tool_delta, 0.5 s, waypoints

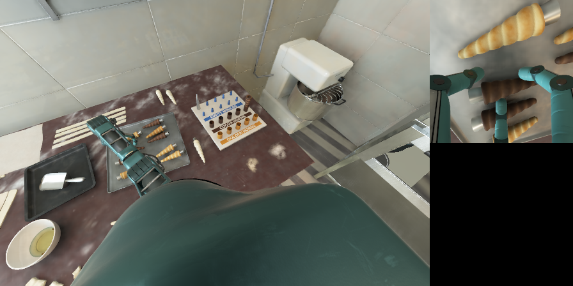R -457 665 357, 14 99 4, 93 -12 -35, 58, tips 0 -37 153, 33 19 152, -33 19 153. Base. Camera 1472, 0 86 50, 100 0 0

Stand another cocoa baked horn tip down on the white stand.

R498501504500500500476t500512498i487493498m513492497 B500500500
